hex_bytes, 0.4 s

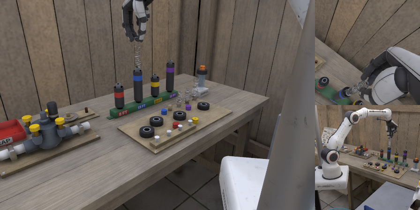R -81 121 937, 6 100 2, -70 3 72, 17, tips 22 48 176, 34 87 178, 9 84 178, -15 61 79, -32 59 72. Base. Camera 1218, 0 41 91, 100 -1 0

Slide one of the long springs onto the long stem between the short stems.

7FE80B80B800800800FDC800800800800800800800800800800800800800800800800800800
